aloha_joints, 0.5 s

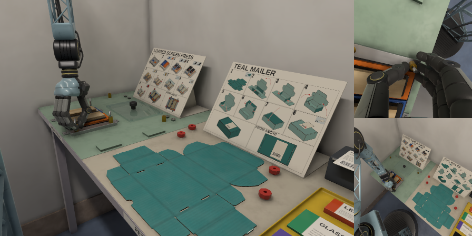R joints 34 56 0 123 -29 15 -131, 402 -271 42, -24 1 -97, -56 81 15, 15, tips 0 -20 176, 30 16 177, 0 18 179, -30 16 178. Torso joints 687. Base. Camera -603 -370 435, 89 -28 -37, -29 -96 1
[0.591, 0.977, 0.000, 2.142, -0.502, 0.262, -2.281, 0.10, 0.000, -0.020, 0.176, 0.030, 0.016, 0.177, 0.000, 0.018, 0.179, -0.030, 0.016, 0.178, 0.687, 0.000, 0.000, 0.000]

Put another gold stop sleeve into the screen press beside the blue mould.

[0.603, 0.947, 0.011, 2.155, -0.500, 0.281, -2.284, 0.19, 0.000, -0.027, 0.176, 0.030, 0.023, 0.177, 0.000, 0.025, 0.179, -0.030, 0.023, 0.178, 0.688, 0.000, 0.000, 0.000]
